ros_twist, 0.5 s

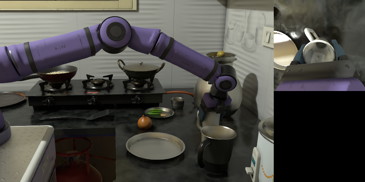R 389 -887 110, 41 8 -91, 17 -98 -1, 69. Camera -677 -515 541, 95 -7 -29, -7 -100 0

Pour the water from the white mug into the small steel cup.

twist: {linear: {x: 0.012, y: 0.015, z: 0.017}, angular: {x: 0.00, y: 0.00, z: -0.75}}
gripper: {position: 0.050}
